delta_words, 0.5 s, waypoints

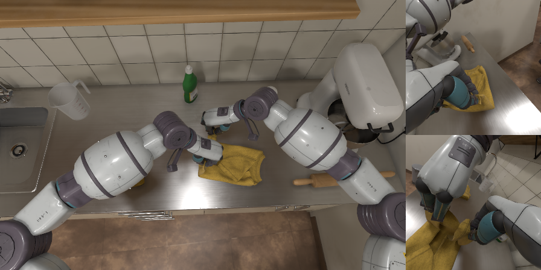R 40 790 368, -8 100 2, -98 -8 21, 0, tips 20 44 154, 29 63 155, 6 63 154. L 10 790 245, -9 100 -2, -99 -9 -5, 0, tips 20 -45 154, 29 -66 155, 5 -65 155. Camera 941, 0 91 41, 100 0 0

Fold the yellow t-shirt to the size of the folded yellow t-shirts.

R right 27 down 3 near 8 tipleft 1t505535486i499477489m501491495 L right 27 down 3 near 7 tipleft 1 open 1t506465485i500523490m501511494
